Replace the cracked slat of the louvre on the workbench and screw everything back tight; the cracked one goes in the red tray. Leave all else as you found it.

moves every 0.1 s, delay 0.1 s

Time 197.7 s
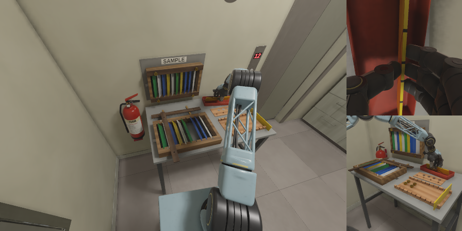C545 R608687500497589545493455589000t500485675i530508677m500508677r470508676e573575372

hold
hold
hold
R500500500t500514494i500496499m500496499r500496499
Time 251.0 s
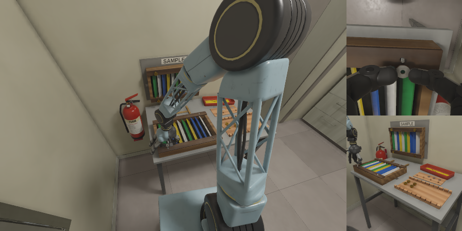C545 R486679360500600500403500476014t500478658i530600673m500516661r470603673e530514312

R502507495
R501505498
hold
hold
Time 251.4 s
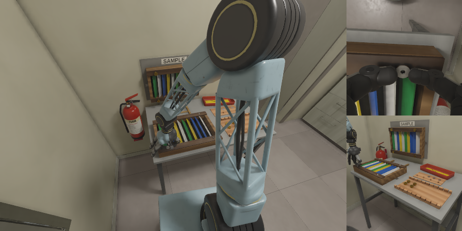C545 R487681359500600500403500475014t500478658i530600673m500516661r470603673e529515313

hold
R500501500
R501503500
R501504500
R501503499500501500500
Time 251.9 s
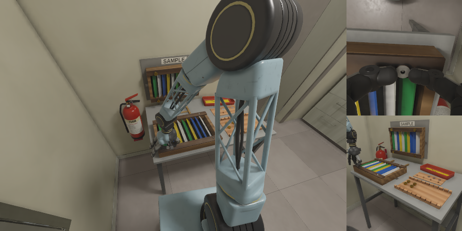C545 R487682359500600500403500475014t500478658i530600673m500516661r470603673e529515314

R500502500
hold
R500500500
hold
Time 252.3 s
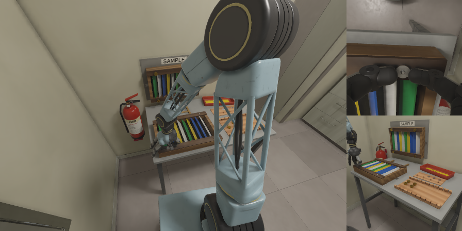C545 R487683359500600500403500476014t500478658i530600673m500516661r470603673e528515314

hold
R500501500
R500502500
R500503500
